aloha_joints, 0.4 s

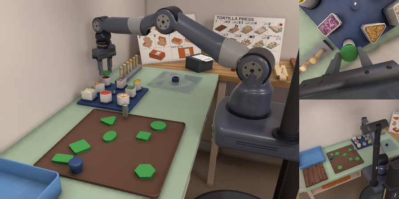R joints 11 74 19 0 87 9, 726 -125 89, 0 1 -100, 33 94 1, 45. Torso joints 527. Base. Camera 112 972 537, 30 -85 -44, -94 -33 0
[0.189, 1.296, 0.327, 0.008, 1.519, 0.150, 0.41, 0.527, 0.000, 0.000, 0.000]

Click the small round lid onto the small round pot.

[0.190, 1.316, 0.357, 0.008, 1.467, 0.149, 0.29, 0.527, 0.000, 0.000, 0.000]
